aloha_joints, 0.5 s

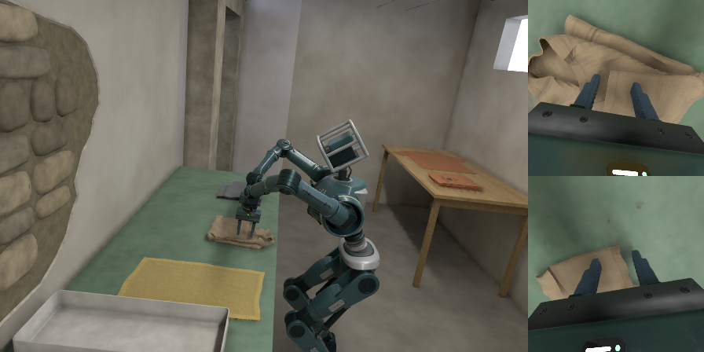R joints 119 32 -126 106 -73 65 -24, 451 -143 30, 5 0 -100, -100 5 -5, 51. L joints 125 18 -131 102 -63 58 153, 454 83 43, 8 0 -100, 100 -5 8, 51. Torso joints 257. Base. Camera 428 1711 866, -2 -95 -31, -100 -1 10
[2.179, 0.316, -2.278, 1.781, -1.106, 1.013, 2.667, 0.47, 2.078, 0.555, -2.197, 1.850, -1.277, 1.128, -0.418, 0.46, 0.257, 0.000, 0.000, 0.000]

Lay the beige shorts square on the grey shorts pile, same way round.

[2.163, 0.310, -2.288, 1.782, -1.123, 0.993, 2.678, 0.47, 2.057, 0.553, -2.204, 1.851, -1.300, 1.111, -0.407, 0.46, 0.257, 0.000, 0.000, 0.000]
